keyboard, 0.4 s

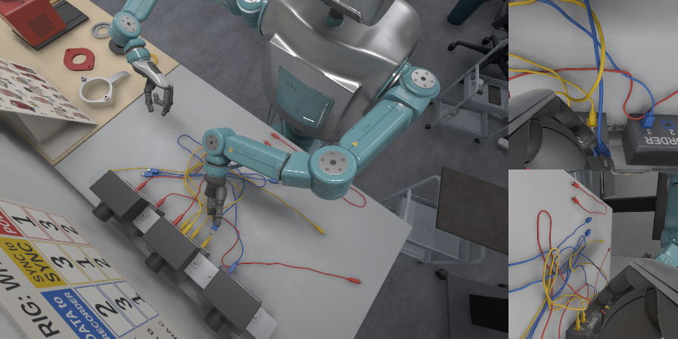R -274 636 445, -22 72 -66, 95 0 -32, 14, tips 15 26 125, 15 67 125, 6 44 74. L -78 671 110, 4 11 -99, 33 -94 -9, 2, tips 17 -35 124, 16 -58 126, 7 -45 63. Base. Camera 809, 4 93 37, 100 -4 0

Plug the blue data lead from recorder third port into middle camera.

R> x1 L> a27 s15 k3 e7 l13 x2 thumb -1 -1 -2 index 1 2 -2
